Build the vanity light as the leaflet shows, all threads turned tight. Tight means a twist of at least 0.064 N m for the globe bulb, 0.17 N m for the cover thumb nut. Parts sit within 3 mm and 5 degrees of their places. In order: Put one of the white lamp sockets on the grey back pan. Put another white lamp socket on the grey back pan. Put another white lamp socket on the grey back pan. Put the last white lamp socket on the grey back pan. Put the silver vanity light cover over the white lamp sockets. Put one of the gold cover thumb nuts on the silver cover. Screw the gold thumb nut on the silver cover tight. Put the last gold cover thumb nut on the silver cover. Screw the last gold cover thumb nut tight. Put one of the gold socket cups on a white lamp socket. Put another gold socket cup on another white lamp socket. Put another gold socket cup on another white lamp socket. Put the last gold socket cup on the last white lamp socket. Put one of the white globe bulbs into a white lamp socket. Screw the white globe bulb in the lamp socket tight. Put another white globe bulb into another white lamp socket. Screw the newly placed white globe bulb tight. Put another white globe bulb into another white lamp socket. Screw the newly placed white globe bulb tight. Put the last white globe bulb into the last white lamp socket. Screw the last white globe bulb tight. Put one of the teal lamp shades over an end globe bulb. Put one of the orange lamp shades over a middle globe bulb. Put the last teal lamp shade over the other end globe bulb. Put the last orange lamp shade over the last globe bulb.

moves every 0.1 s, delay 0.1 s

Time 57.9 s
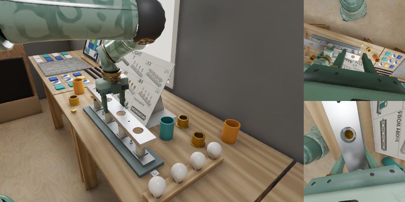C528 R467599413499600500581501559058e496510355 L411530414500600500434500575048e340469429

R520509510501498499500
R508506504
hold
hold
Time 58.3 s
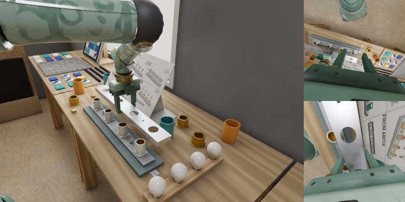C528 R475602418500600501579500561058e496512357 L411530414500600500434500575048e340469429

hold
hold
R492499494498500502500
R483500489496500504500
R477501485495500505500
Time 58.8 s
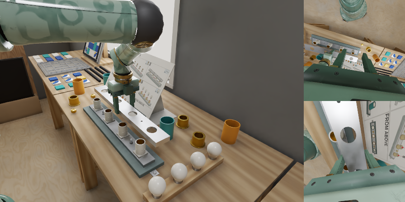C528 R473602416498600498579502561058e496512357 L411530414500600500434500575048e340469429

R476503484494500506500
R485509489493500508500
R494515496493500509500
R499514500496500506500
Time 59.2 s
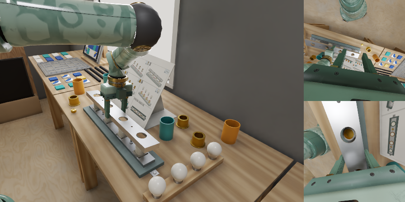C528 R465605411488599489578516560058e495515357 L411530414500600500434500575048e340469429

R500509499
R497503497
R495501496502500497500
R497502497505500493500
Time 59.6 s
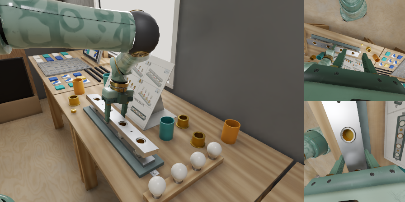C528 R464609410485598487577520560058e494518359 L411530414500600500434500575048e340469429

R500504499507500490500
R501506501507500491500
R502508502506500493500
R501512501503500496500
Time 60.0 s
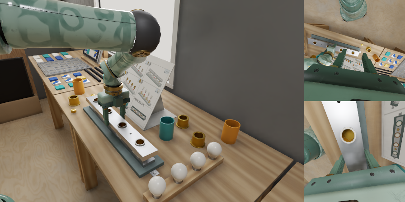C528 R465612410498600497579504561058e494518358 L411530414500600500434500575048e340469429

R500516500
R500516499
R500513500
R499507500
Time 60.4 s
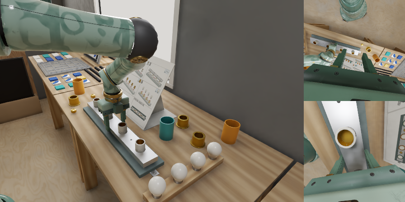C528 R465619411500600498579501561058e493521359 L411530414500600500434500575048e340469429

hold
R500500499
hold
R500501499500500500514
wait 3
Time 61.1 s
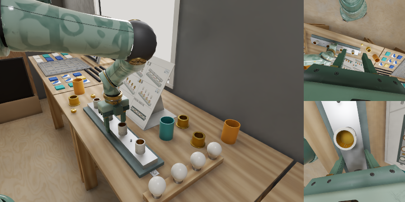C528 R465620411500600499579501561058e493523359 L411530414500600500434500575048e340469429

hold
hold
R499497500
R499490500e501491502
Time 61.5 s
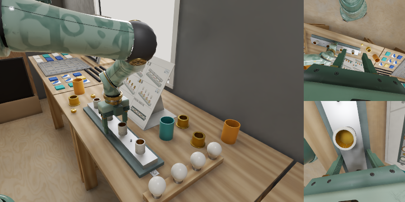C528 R465621411500600499579501561072e493523359 L411530414500600500434500575048e340469429

R497480502500499500500
R488468508500495500500
R477460514500491500474
R468459520500488500500
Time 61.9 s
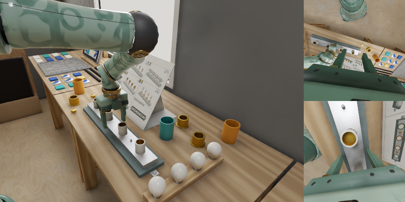C528 R463613412500600499577501563072e493517360 L411530414500600500434500575048e340469429

R462463524500487500500
R457476528500484500500
R452490530500481500500
R450503532500480500500
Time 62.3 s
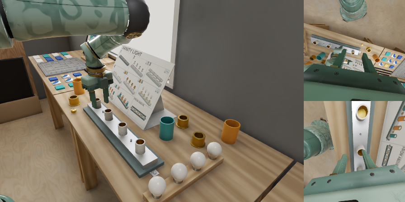C528 R447598422500600499563500578046e487510371 L411530414500600500434500575048e340469429

R450512532500479500500
R452518531501479500500
R454521530501481500500
R457521528501482500500
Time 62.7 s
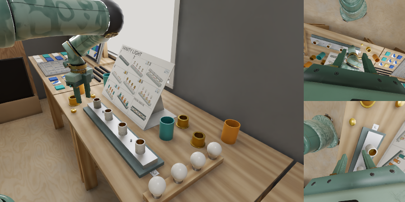C528 R425602435501600499535501593046e469514388 L411530414500600500434500575048e340469429

R462520524501483501500
R474519517501489501500
R487515509501496500500
R497509503
